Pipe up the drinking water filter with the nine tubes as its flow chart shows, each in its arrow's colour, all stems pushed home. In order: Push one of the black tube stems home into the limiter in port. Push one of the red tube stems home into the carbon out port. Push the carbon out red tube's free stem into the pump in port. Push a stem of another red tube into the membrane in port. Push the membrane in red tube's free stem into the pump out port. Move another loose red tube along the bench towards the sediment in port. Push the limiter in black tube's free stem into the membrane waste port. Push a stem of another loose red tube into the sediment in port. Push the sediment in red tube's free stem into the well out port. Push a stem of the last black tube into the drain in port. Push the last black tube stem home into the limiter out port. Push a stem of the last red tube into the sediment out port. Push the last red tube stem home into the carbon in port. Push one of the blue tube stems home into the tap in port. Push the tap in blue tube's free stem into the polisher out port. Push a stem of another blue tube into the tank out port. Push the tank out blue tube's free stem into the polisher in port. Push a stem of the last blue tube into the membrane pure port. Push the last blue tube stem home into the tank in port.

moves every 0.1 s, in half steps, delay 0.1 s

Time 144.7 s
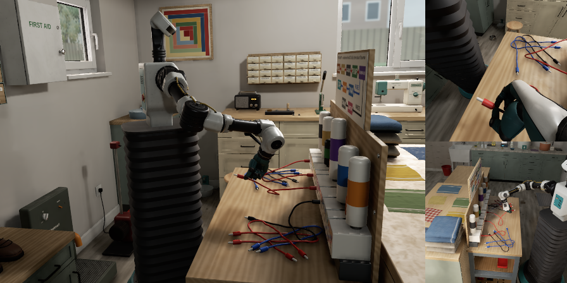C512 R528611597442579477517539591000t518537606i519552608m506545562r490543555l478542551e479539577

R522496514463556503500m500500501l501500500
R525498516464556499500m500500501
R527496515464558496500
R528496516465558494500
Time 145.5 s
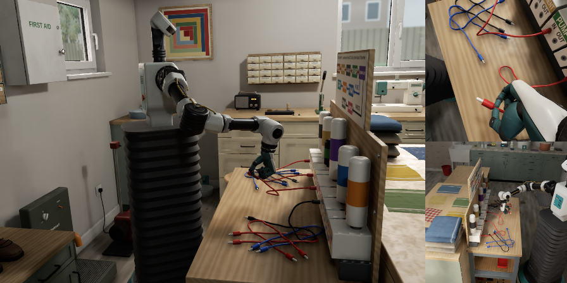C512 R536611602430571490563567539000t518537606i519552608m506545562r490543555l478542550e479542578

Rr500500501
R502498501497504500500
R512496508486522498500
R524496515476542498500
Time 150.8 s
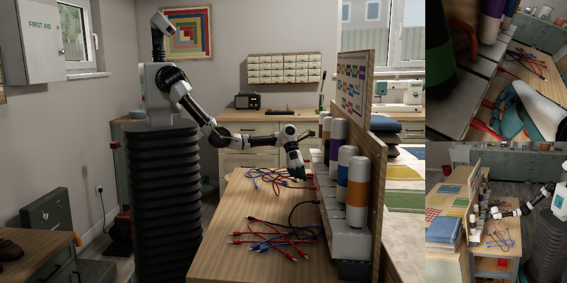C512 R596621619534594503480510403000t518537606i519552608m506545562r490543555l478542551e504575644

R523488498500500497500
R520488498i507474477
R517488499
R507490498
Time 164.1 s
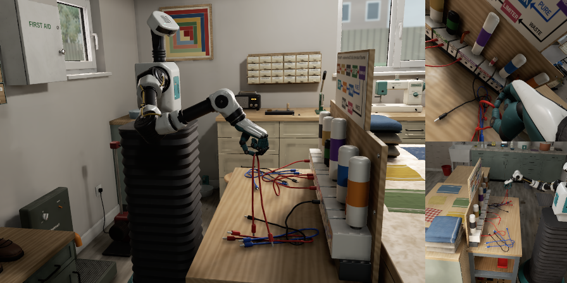C512 R533568538500600500599500485000t517537606i519550608m507545562r490543556l478542551e441547574

R508428488
R506442490
R504460495
R500478500
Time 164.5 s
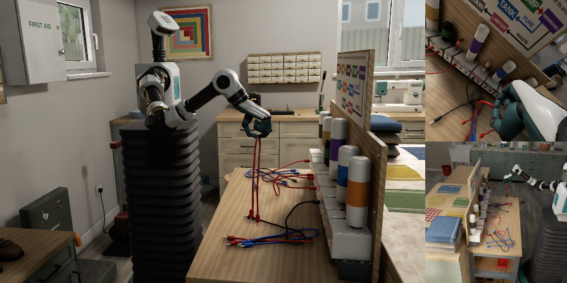C512 R535554535500600500599500484000t517537606i519550608m507545562r490543556l478542551e451543574

hold
hold
hold
hold
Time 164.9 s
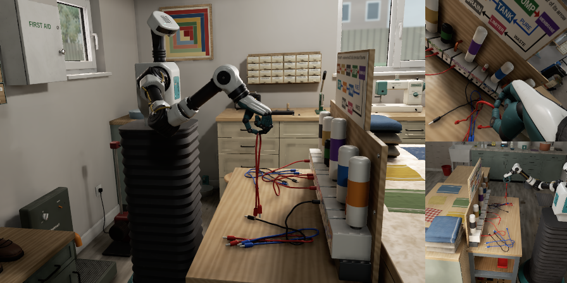C512 R535552535500600500599500484000t517537606i519550608m507545562r490543556l478542551e452543574

hold
hold
hold
hold
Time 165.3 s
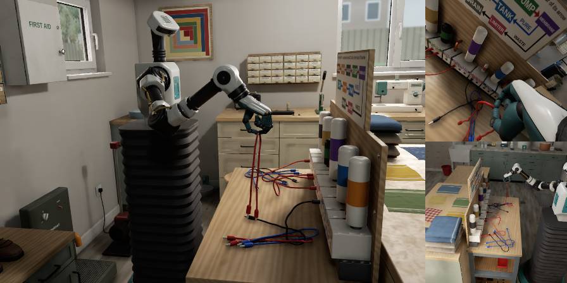C512 R535552535500600500599500484000t517537606i519550608m507545562r490543556l478542551e452543574

hold
hold
hold
hold
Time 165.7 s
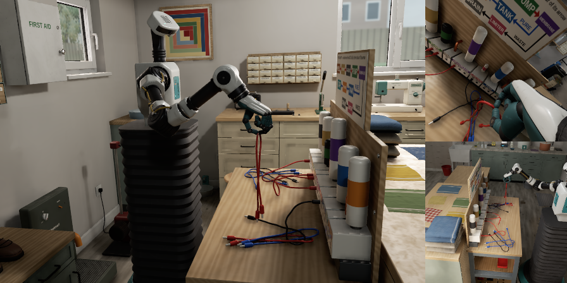C512 R535552535500600500599500484000t517537606i519550608m507545562r490543556l478542551e452543574

hold
hold
hold
hold
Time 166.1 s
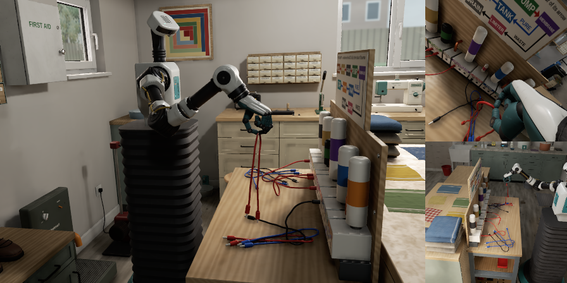C512 R535552535500600500599500484000t517537606i519550608m507545562r490543556l478542551e452543574

hold
hold
hold
hold
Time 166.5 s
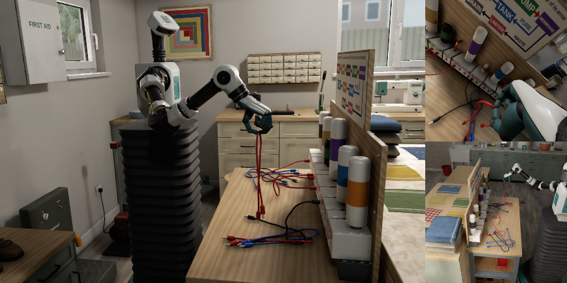C512 R535552535500600500599500484000t517537606i519550608m507545562r490543556l478542551e452543574

hold
hold
hold
hold
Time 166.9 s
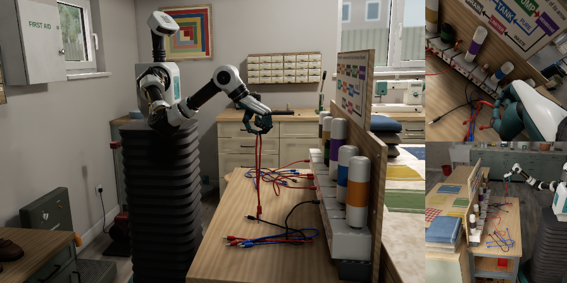C512 R535552535500600500599500484000t517537606i519550608m507545562r490543556l478542551e452543574

hold
hold
hold
hold
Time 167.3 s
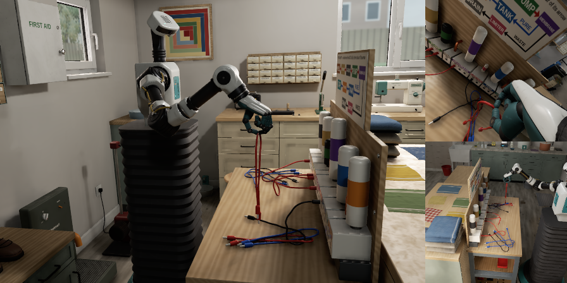C512 R535552535500600500599500484000t517537606i519550608m507545562r490543556l478542551e452543574

hold
hold
hold
hold
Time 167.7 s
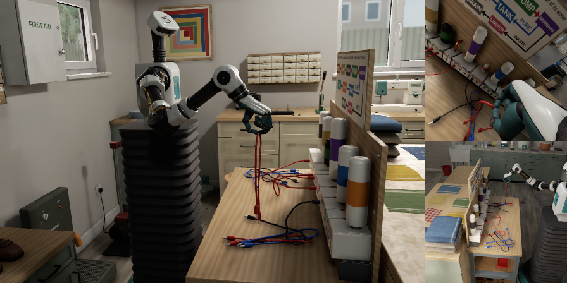C512 R535552535500600500599500484000t517537606i519550608m507545562r490543556l478542551e452543574

hold
hold
hold
B498500504
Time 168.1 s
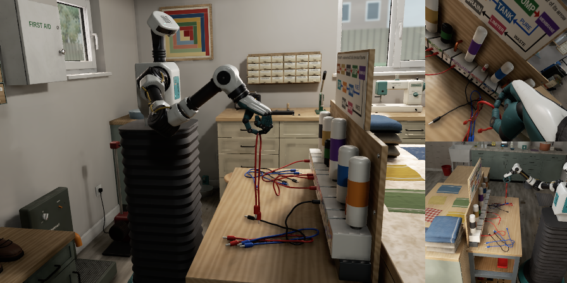C512 R535552535500600500599500484000t517537606i519550608m507545562r490543556l478542551e452543574

B492501516
B482502534
B473503552
B468503562
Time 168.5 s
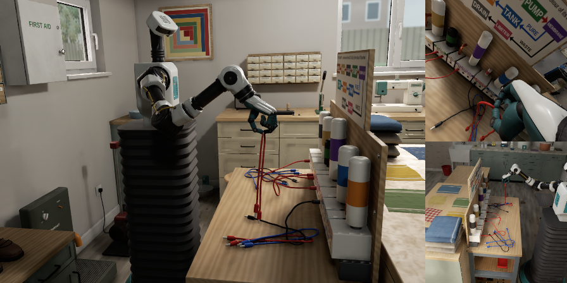C512 R542552543499600501600501491000t517537606i519550608m507545562r490543556l478542551e454542576

B467503564
B470503558
B477502546
B486501528
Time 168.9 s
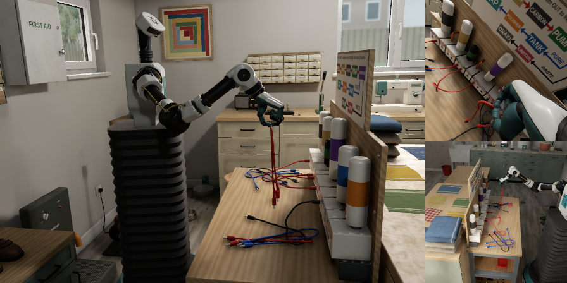C512 R551551567500600500600500508000t517537606i519550608m507545562r490543556l478542551e462542584

hold
hold
hold
hold
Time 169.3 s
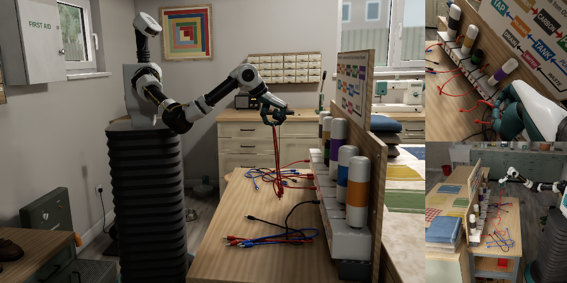C512 R554552570500600500599500511000t517537606i519550608m507545562r490543556l478542551e464543587

hold
hold
hold
hold
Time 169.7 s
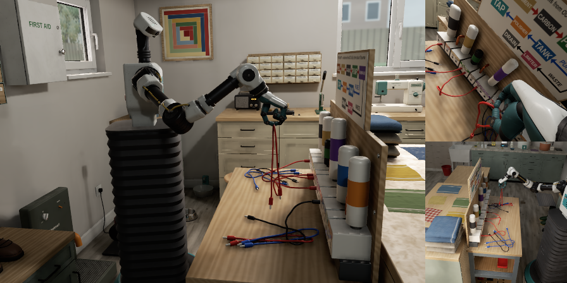C512 R554552571500600500599500511000t517537606i519550608m507545562r490543556l478542551e464543587

hold
R495498525500492497500
R493498549501482496500
R486498578501470493500
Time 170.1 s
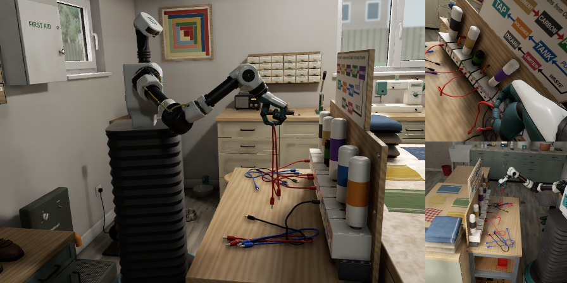C512 R554552573501600500599499514000t517537606i519550608m507545562r490543556l478542551e463543586

R485496595502462491500
R483500612503454490500
R483500619505452491500
R481502623505450491500
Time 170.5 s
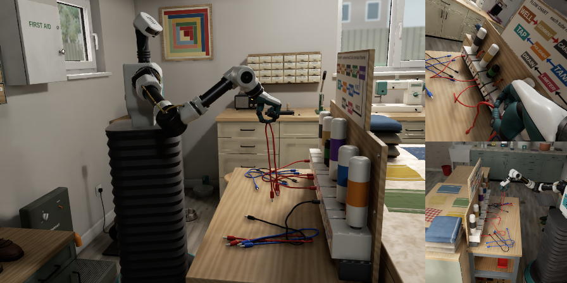C512 R551552591506600502592494539000t517537606i519550608m507545562r490543556l478542551e458544584

R481502623508450491500
R483504622508450491500
R484506620509450492500
R483506622509450492500
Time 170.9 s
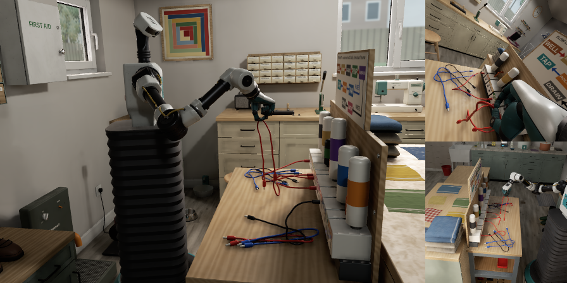C512 R548554614510599509574487565000t517537606i519550608m507545562r490543556l478542551e458549587

R481506621509450492500
R480510619509450492500
R478516615510450495500
R476532590510456498500
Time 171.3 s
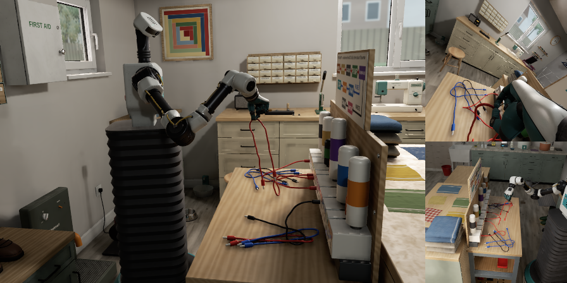C512 R545556637511598518548479585000t517537606i519550608m507545562r490543556l478542551e464558597

R475546555507462498500
R471562494500476500500
R469566444493488502500
R467564409486498504500
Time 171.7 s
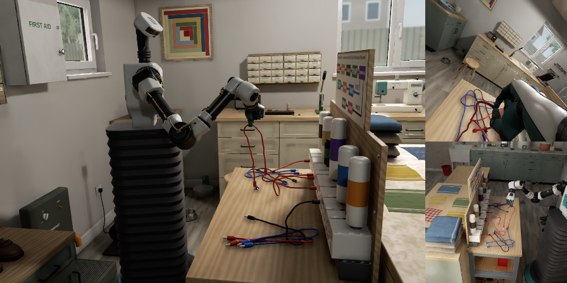C512 R540566644507597522528477593000t517537606i519550608m507545562r490543556l478542551e465564605

R467558403483500504500
R468556402481502507500
R468554405481500507500
R468556405482500506500
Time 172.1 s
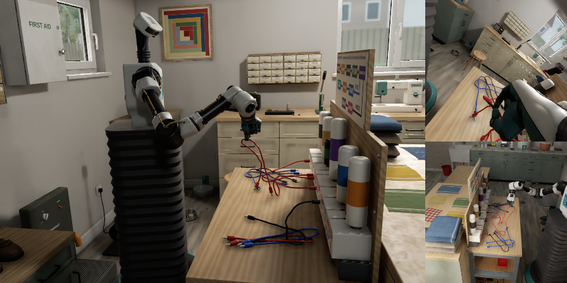C512 R534578625503599512529488595000t517537606i519550608m507545562r490543556l478542551e454559592

R468558405483500504500
R468562405487500502500
R470566406490500502500
R470570409493500502500
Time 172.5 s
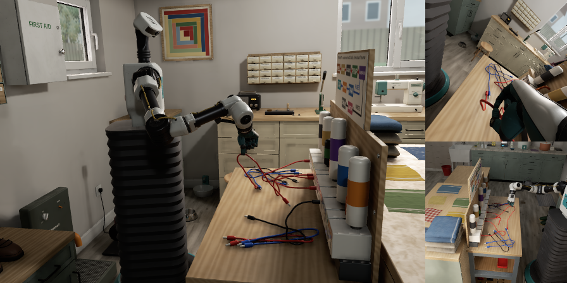C512 R528590606501600503529497596000t517537606i519550608m507545562r490543556l478542551e446553584

R470574412
R472578416
R472584421
R476592430
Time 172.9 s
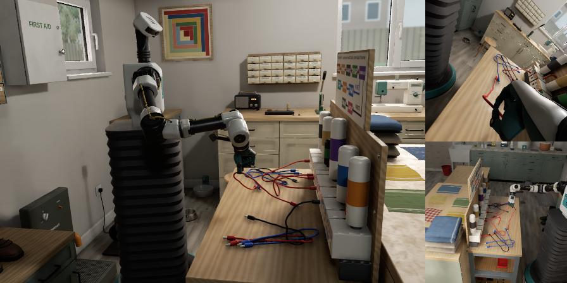C512 R523605589500600501529499596000t517537606i519550608m507545562r490543556l478542551e442551582

R479594438
R482596448
R485590459
R488576471
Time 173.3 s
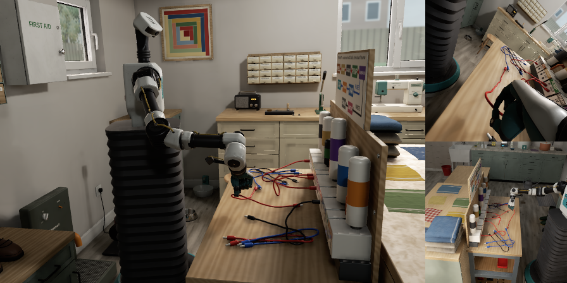C512 R519623577500600501529499596000t517537606i519550608m507545562r490543556l478542551e446557587

R491556482
R493538489
R495522493
R497510497
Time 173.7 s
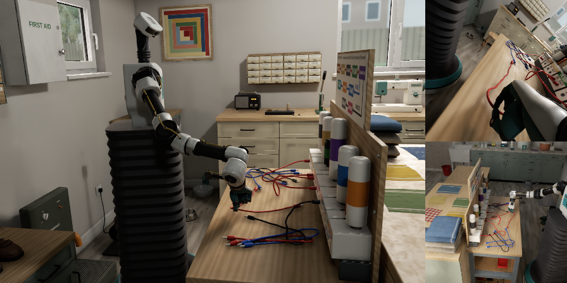C512 R518634573500600501529499596000t517537606i519550608m507545562r490543556l478542551e454560593

hold
hold
hold
hold
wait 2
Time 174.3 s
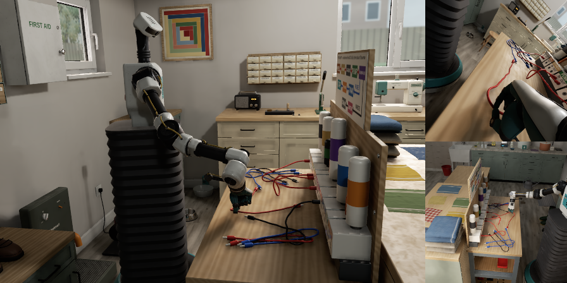C512 R518636572500600500529500596000t517537606i519550608m507545562r490543556l478542551e456560594

R496494505
hold
hold
R497494503
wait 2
Rt504524483i506478480m500500501r500500501l500500501
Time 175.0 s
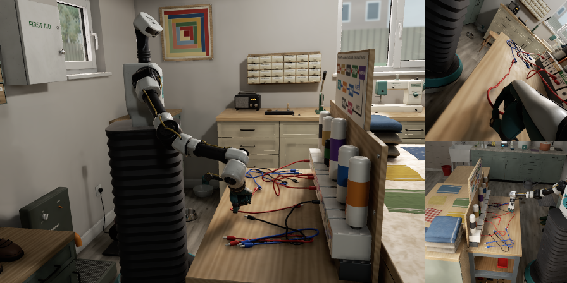C512 R518635572500600500529500596000t517537606i519550608m507545562r490543556l478542551e455560594

Rt501507499i501496497m500499505r500500503l500500503
Rt498486507i497522507m499499509r500498507l501498506
Rt496475508i496533507m499499506r500497508
Rt497474505i496532505m500500503r500498506l500499503
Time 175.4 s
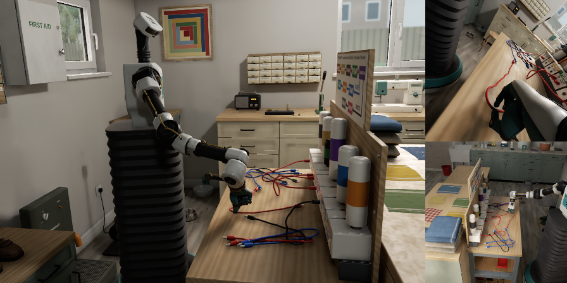C512 R518635572500600500529500596007t516531611i518562613m506544569r490541561l478540555e455560594

Rt498485501i498515500m500500504r500499503l500500502
Rt501495500i500503500r500500502
Rt501499500i500499500m500500503
R499496504l500500501
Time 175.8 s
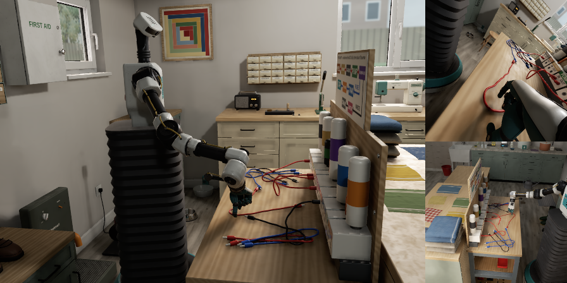C512 R518635572500600500529500596039t515510614i515584615m506544574r490540566l478540558e455560594

hold
R499496507
R498496509l501499501
R498496512
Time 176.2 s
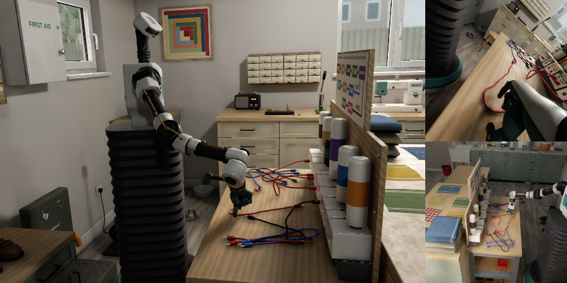C512 R518635573500600500529500596038t515510614i515584615m506544574r490540566l478540559e455560594

R501494511
R501494511
R502496513
R501496514
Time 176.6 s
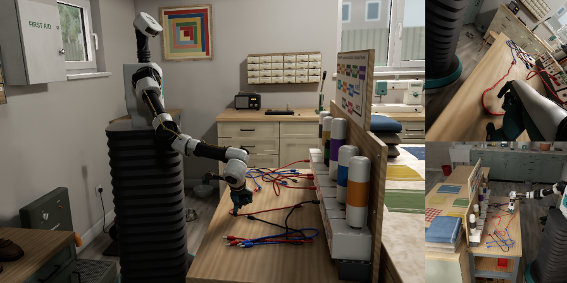C512 R519635574500600500529500596038t515510614i515584615m506544574r490540566l479539560e454561594

R501496514
R500496513
R500496513
R502488510
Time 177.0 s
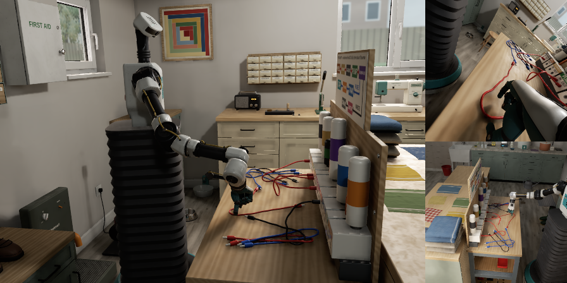C512 R519635576500600500529500596038t515510614i515584615m506544574r490540566l479539560e453562594

R503476505
R506464502
R510456501
R513456500
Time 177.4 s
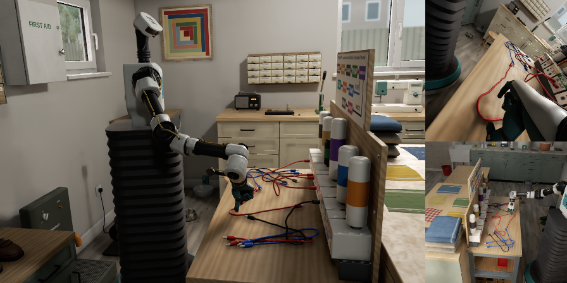C512 R521631577500600500529500596038t515510614i515584615m506544574r490540566l479539560e452561593

R514462499
R511472499
hold
hold
